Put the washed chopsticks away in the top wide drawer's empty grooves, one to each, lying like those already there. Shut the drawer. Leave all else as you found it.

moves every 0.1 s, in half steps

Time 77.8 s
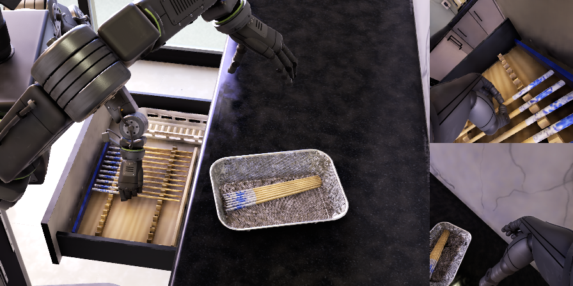C546 R522676466499600500599501488080t513490603i518589604m503590605r489590602l476588586e459627403 L444836528497600506508495600000t514469590i516454592m505462554r492465548l482466543e412737581

L498508499
hold
hold
hold
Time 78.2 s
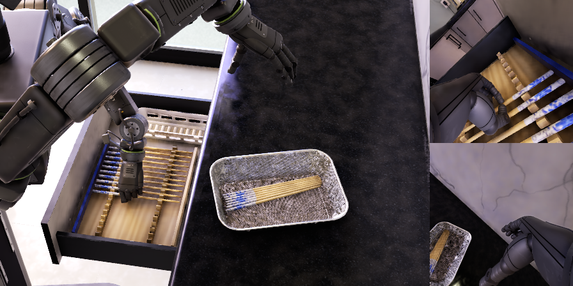C546 R521676466499600500599501488080t513490603i518589604m503590605r489590602l476588586e459627403 L444837528497600506508494599000t514468590i516454592m505462554r492465548l482466543e412738580

Lt502497499r500499500
L500502500t501498499i501502499
L500500500t500501500i500499500r500501500
L498496499r500501500
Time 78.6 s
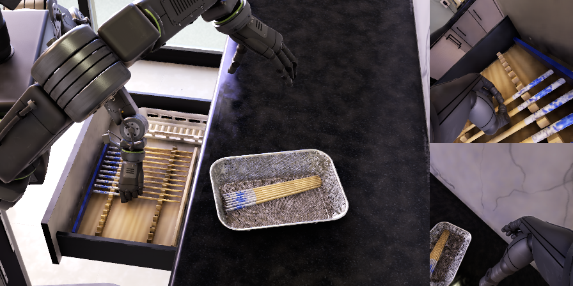C546 R522676466499600500599501488080t513490603i518589604m503590605r489590602l476588586e459627403 L445837528497600506508494599000t514468589i516454592m505462554r492465548l482466543e412738580

L499480502t499502500i499498500
L500462503t500503500i500497500
L513440500500498497500t500504501i499495500m500501503r500500502l500500501
L527424490500496497500m500500505r500501505l500501503
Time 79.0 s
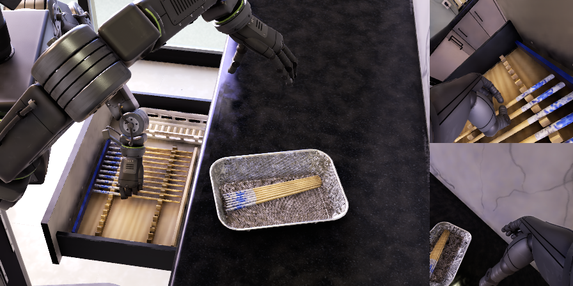C546 R522676466499600500599501488080t513490603i518589604m503590605r489590602l476588586e459627403 L445832529498600506508494600002t514471590i515451592m505463554r492466548l482466543e412734583

L550402477501490496500m500500505l500501502
L565388466502488494500m500500505l500501504
L577378460503486492500m500501503r500500502
L582374457503486492500m500501503r500500502l501500503
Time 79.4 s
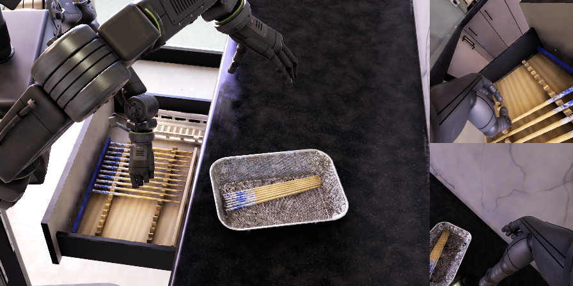C546 R522676466499600500599501488080t513490603i518589604m503590605r489590602l476588586e459627403 L455814524500600507502493600005t514473590i515448592m505463560r492467553l482467548e414728587

L583374455503484492500m500500502
L586376455502484491500r500500502l500500501
L589382454502484491500l500500501
L594388451502486491500
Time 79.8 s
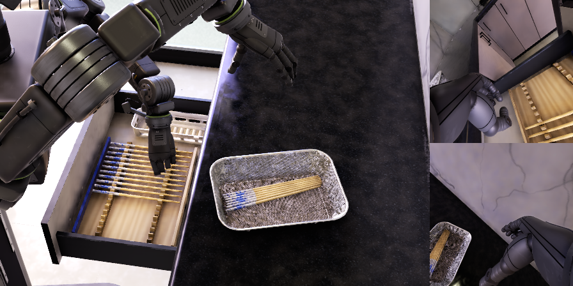C546 R522676466499600500599501488080t513490603i518589604m503590605r489590602l476588586e459627403 L470793517504599509492491599005t514473590i515448592m505464562r492467555l482467549e420726587

L602400447502486494500
L610412443502486494500
L618432439503486492500
L623450435503486492500e604530428
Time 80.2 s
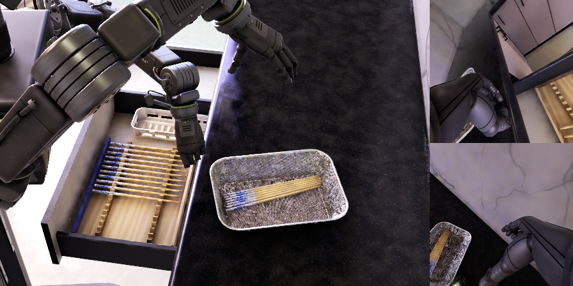C546 R522676466499600500599501488080t513490603i518589604m503590605r489590602l476588586e459627403 L489778508507599511484490598005t514473590i515448592m505464562r492467556l482467550e433732580

L630470433503486492500
L633482432505486494500
L637490430504486491500
L634498430504486491500
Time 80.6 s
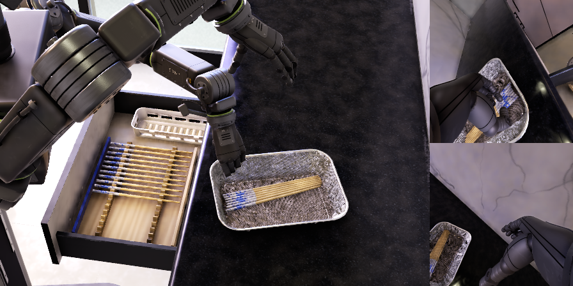C546 R522676466499600500599501488080t513490603i518589604m503590605r489590602l476588586e459627403 L512774497509599514475489596005t514473590i515448592m505464562r492467556l482467550e451735565

L622518437504488491500
L601542448503490492500
L569562464
L540570480501496496500
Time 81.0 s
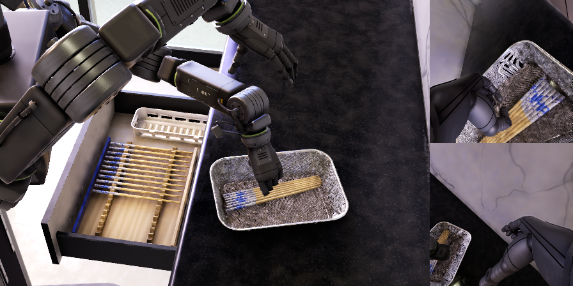C546 R522676466499600500599501488080t513490603i518589604m503590605r489590602l476588586e459627403 L531779487511598516469488594005t514473590i515448592m505464562r492467556l482467550e463736549

L516552492
hold
hold
L497504500501500498500
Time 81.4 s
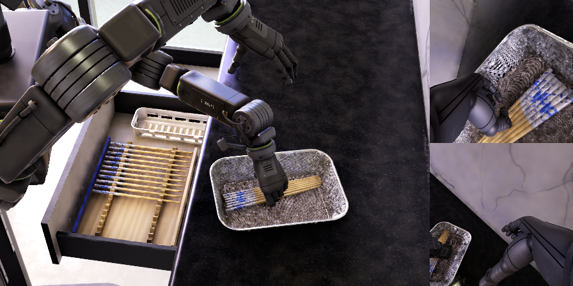C546 R522676466499600500599501488080t513490603i518589604m503590605r489590602l476588586e459627403 L533785486512598517468488594005t514473590i515448592m505464562r492467556l482467550e463737545

L497502500
hold
L498500499t501503500i500497499
L501510488498502499500t500508501i499492499
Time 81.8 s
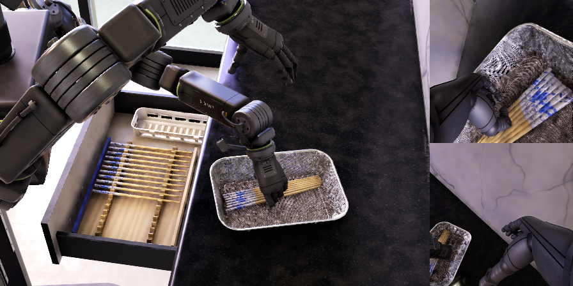C546 R522676466499600500599501488080t513490603i518589604m503590605r489590602l476588586e459627403 L533786486512598517468488594006t514474590i515447592m505464562r492467556l482467550e463738545

L506522479497502498500t499511501i499489500
L506526479i499492500
L502520487500502500500t499505499
L499514494
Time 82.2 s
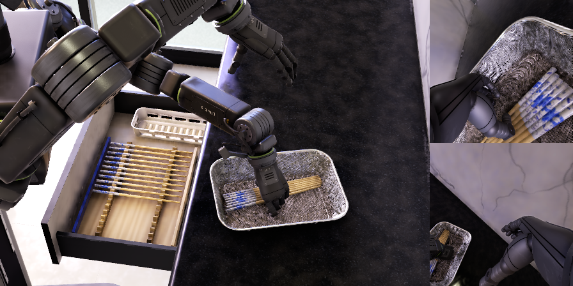C546 R522676466499600500599501488080t513490603i518589604m503590605r489590602l476588586e459627403 L534790483513598516469489594021t513484591i514437592m505463562r492467556l482467550e463739542

L498510499
L497510500
L497508500
hold
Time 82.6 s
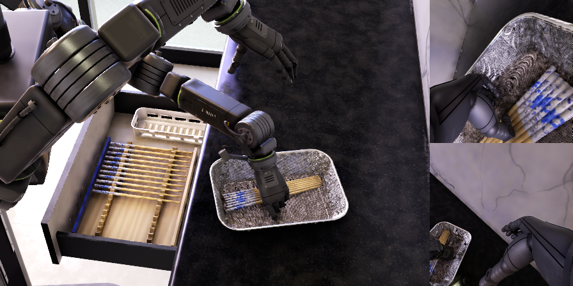C546 R521676466499600500599501488080t513490603i518589604m503590605r489590602l476588586e459627403 L534791483513598516470489595022t513485590i514437591m505463562r492467556l482467550e463739541

hold
L499506502i500499501
Lt501500501
hold
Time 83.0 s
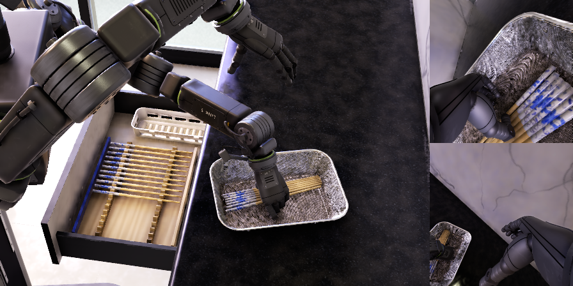C546 R521676466499600500599501488080t513490603i518589604m503590605r489590602l476588586e459627403 L534791483513598516469489595021t513484590i514438590m505463562r492467556l482467550e463739541

Li500498502
Li499498502
Lt501496501i500504501
Lt501490501i501509501
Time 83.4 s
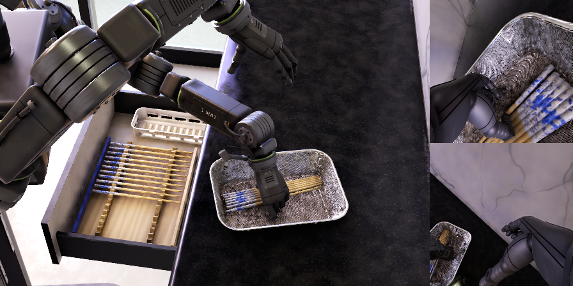C546 R521676466499600500599501488080t513490603i518589604m503590605r489590602l476588586e459627403 L534791483513598516470489595020t513484590i514438591m505463562r492467556l482467550e463739541

L498508503t500497500i500501500
L496508505t501497500i501503499m500500498r500500498l500500499
Lt500498499i500502500m500500497r500500497l500500498
Li500502500
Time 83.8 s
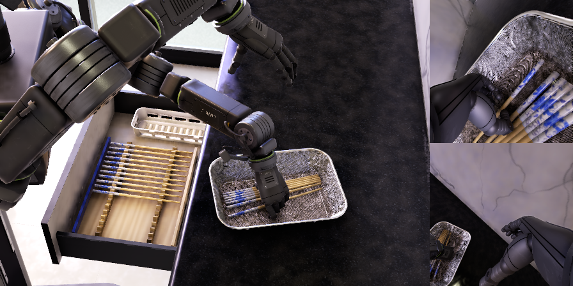C546 R522676466499600500599501488080t513490603i518589604m503590605r489590602l476588586e459627403 L534792483513598516470489595011t514477590i515444590m505463561r492467554l482467549e463739541

L496504505503498502500t500497499i500502500m500500497r500500497l501500498
L496504505505498506500t501497499i500502500m500500497l501500498
L496502505499498512500i500502501r500500498
L498500503482498517500t501498500i500502501m500500497r500500498l500500498
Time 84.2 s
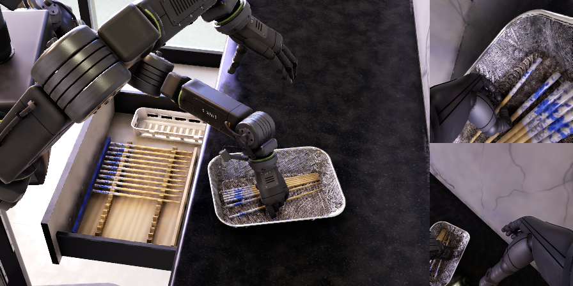C546 R521676466499600500599501488080t513490603i518589604m503590605r489590602l476588586e459627403 L534792484510598517469487594006t515474589i515448588m505463557r492467551l483467546e464738541

L499498502474498518500t500498500r500500498l500500498
Lt500498500i500502501m500500498
Lt500498500m500499498r499499499l500499498
Lt500498500i500502500r499499499l500499499
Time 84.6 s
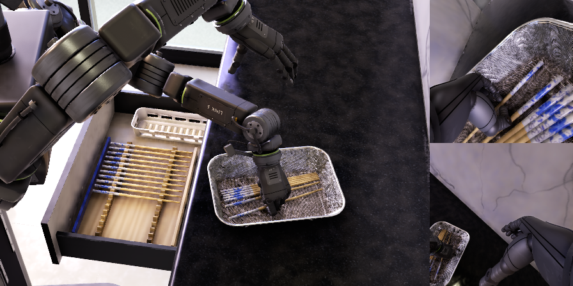C546 R522676466499600500599501488080t513490603i518589604m503590605r489590602l476588586e459627403 L534792484502600506469495595003t515472589i515450590m505463555r492467549l482467544e464738540

Lt500501502i500498502m500500506r500500505l500501504
Lt500502502l500501505
Lm500499506
Lt500501500m500500504r500499503l500500502
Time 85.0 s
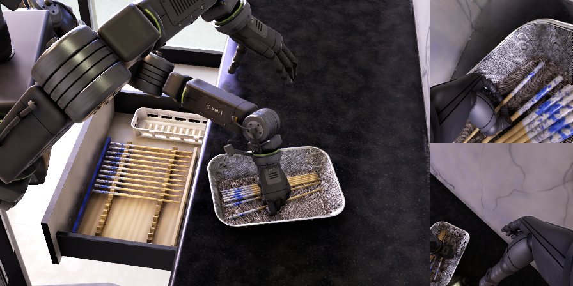C546 R521676466499600500599501488080t513490603i518589604m503590605r489590602l476588586e459627403 L534792484502600506469495595004t515473591i515449591m505463560r492467554l482467548e464738540

L497500500497498500500t500496500i500503501l500500502
L498502499493492502500t500494500i500504501
L498504496489486504500t500495500i500505500
L498504496490486503500t500496500i500505500
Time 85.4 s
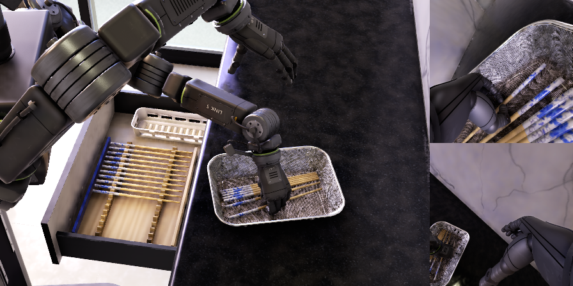C546 R522676466499600500599501488080t513490603i518589604m503590605r489590602l476588586e459627403 L534792483501600503466498594000t514468591i516453592m505463562r492466555l482467550e463739540

Lt500501500i500501500
Lt501499498i501503498m500500499r500500499l500500499
Lt501497497i501503497m500500497r500500497l501500498
L498496499
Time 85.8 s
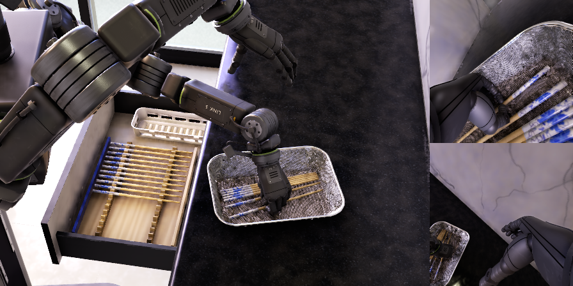C546 R522676466499600500599501488080t513490603i518589604m503590605r489590602l476588586e459627403 L534792483500600500462500593000t514468590i516454591m506463561r492466555l482467549e463740541

L497488500t501496499i500504498m500500497l501500498
L497476500m500500497r500500498l500500498
L497462500r500500498l500500498
L497452500m500500497r500500498l500500498
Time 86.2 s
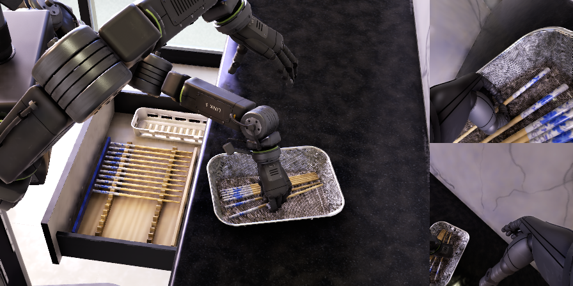C546 R522676466499600500599501488080t513490603i518589604m503590605r489590602l476588586e459627403 L534789483500600500462500593000t514468590i516454592m506463558r492466552l482467547e463739542

L498448499
L498462499t501496498m500500497r500500498l500500498
L498478499
hold
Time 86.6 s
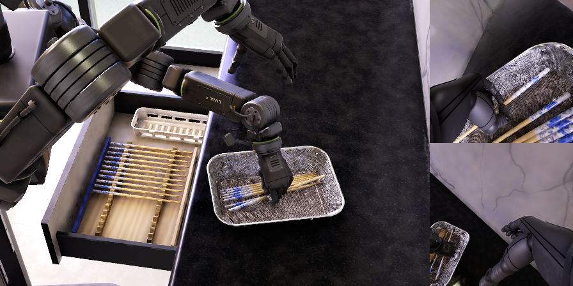C546 R522676466499600500599501488080t513490603i518589604m503590605r489590602l476588586e459627403 L534782483500600500462500593000t514468590i516454592m506463555r492466550l482467545e464737543

Lm500499499r499499498l500499499
hold
L497494500
L493472502
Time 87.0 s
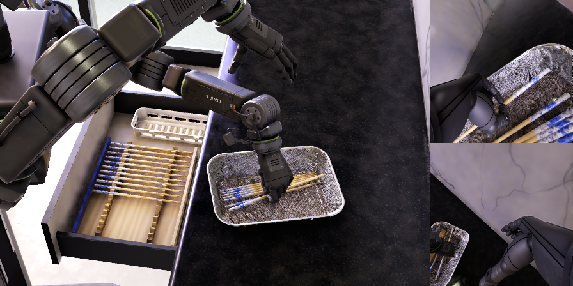C546 R522676466499600500599501488080t513490603i518589604m503590605r489590602l476588586e459627403 L534781483500600500462500593000t514468590i516454592m506462553r491465548l482466544e464737544

L482448507500502500500
L462428517500506500500
L436426529502510501500
L405446547502512501500e458492583
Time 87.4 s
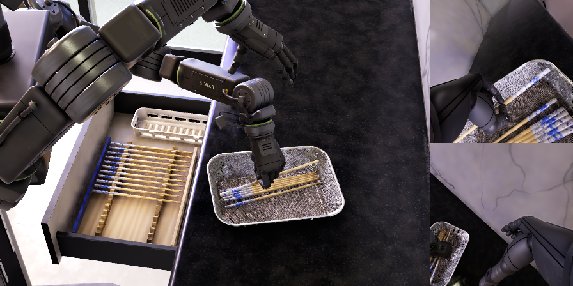C546 R522676466499600500599501488080t513490603i518589604m503590605r489590602l476588586e459627403 L527770486500600501465500594000t514468590i516454592m506462553r491465548l482466544e462736550

L381472559502516501500e441484606
L365494564502518501500e425480611
L360502568502520504500
L358502566502520504500
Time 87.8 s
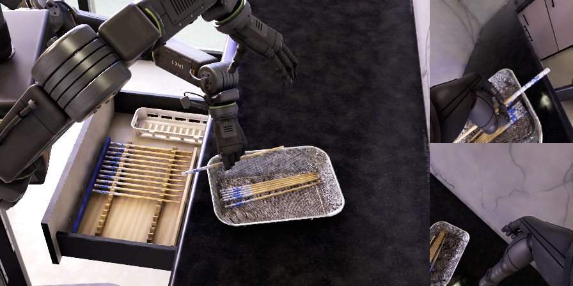C546 R521676466499600500599501488080t513490603i518589604m503590605r489590602l476588586e459627403 L505768497501600502475499597000t514468590i516454592m506462553r491465548l482466544e450733568

L358502566502520504500
L359506565502522501500
L361510566502522504500
L365520564503522502500
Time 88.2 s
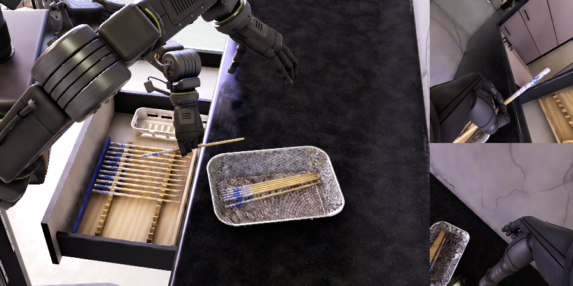C546 R521676466499600500599501488080t513490603i518589604m503590605r489590602l476588586e459627403 L482770509501600503487498599000t514468590i516454592m506462553r491465548l482466544e433727583

L366532562503522502500
L371550559503524502500
L378564556503524502500
L393582550502522501500
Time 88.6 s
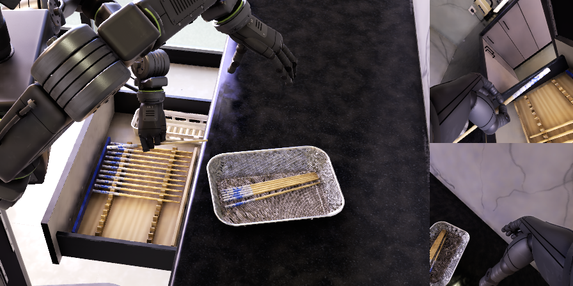C546 R521676466499600500599501488080t513490603i518589604m503590605r489590602l476588586e459627403 L461778519501600504500496600000t514468590i516454592m506462553r491465548l482466544e417715593

L409598542502520501500
L430616533502516501500
L448628523502514501500
L462638517502510501500
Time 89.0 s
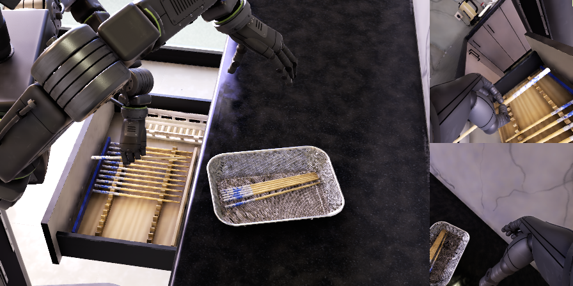C546 R522676466499600500599501488080t513490603i518589604m503590605r489590602l476588586e459627403 L449798525501600504509496599000t514468590i516454592m506462553r491465548l482466544e412715593

L469640512502510501500
L476630509503508500500
L478614509
L484588505501504498500
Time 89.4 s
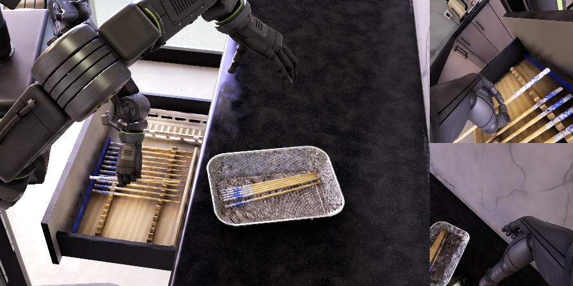C546 R522676466499600500599501488080t513490603i518589604m503590605r489590602l476588586e459627403 L445820527500600505514495599000t514468590i516454592m506462553r491465548l482466544e411727587

L488564503
L492534501501502498500
L497514500
hold
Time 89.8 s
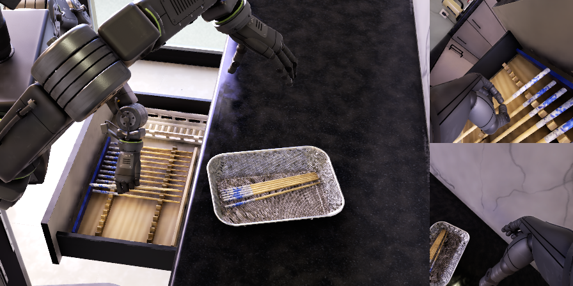C546 R522676466499600500599501488080t513490603i518589604m503590605r489590602l476588586e459627403 L444827527501600505515495599000t514468590i516454592m506462553r491465548l482466544e410732584

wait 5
L500498497
hold
hold
hold
L498514489501502506500
L499530482502504511500
